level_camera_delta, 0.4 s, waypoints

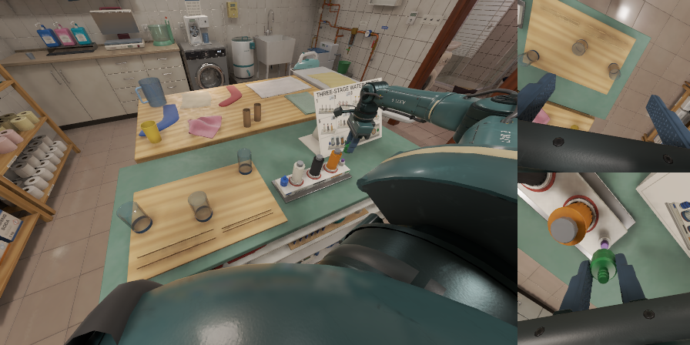R 359 428 558, 0 100 -1, 11 1 99, 29. L -242 -5 222, 0 100 0, -82 0 -57, 110. Base. Head -34 46. Camera 564, 0 72 70, 100 0 0

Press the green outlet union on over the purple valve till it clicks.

R501509500501499500489 L500500500 B500500500 E501499
